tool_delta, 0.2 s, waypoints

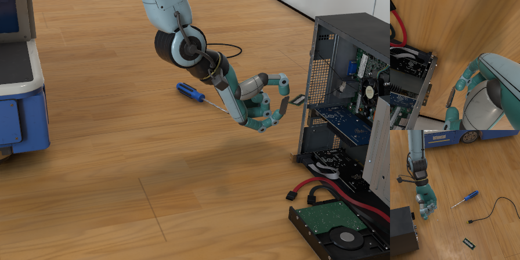R 198 471 1004, 97 5 22, -9 98 17, 22, tips 19 28 128, 20 82 130, 7 53 78, -12 50 69, -26 49 63. Camera 573, 1 47 88, 100 -3 0

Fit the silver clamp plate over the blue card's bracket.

R517507510500496483484t500503499i501495498m500500500r500500500l500500500
